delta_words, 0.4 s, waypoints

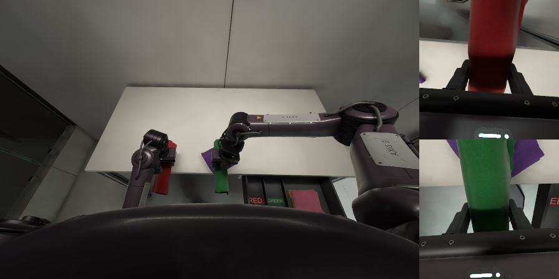R 51 641 253, -13 99 0, 99 13 0, 57. L -209 642 264, -10 100 0, -100 -10 0, 57. Base. Head 0 58. Camera 1641, 0 85 53, 100 0 0

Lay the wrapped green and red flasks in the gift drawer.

R right 0 close 5 L up 1 close 6 B493484500 E500500
